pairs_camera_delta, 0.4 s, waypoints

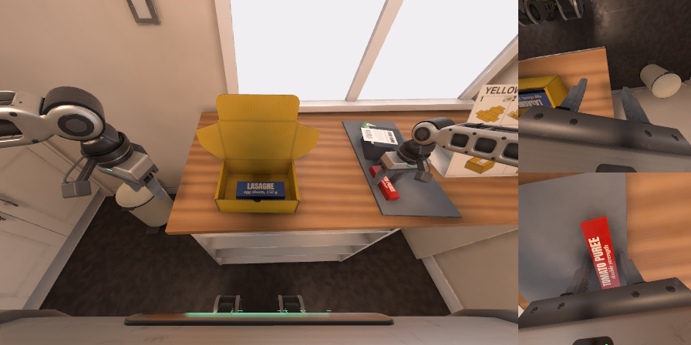R 427 28 588, 0 62 79, -100 5 -4, 49. L -270 43 419, 0 62 79, -94 -27 21, 60. Base. Head 0 52. Camera 1308, 0 -62 -79

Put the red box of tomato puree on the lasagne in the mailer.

R: position x=+0 y=+0 z=+0 grip=-6
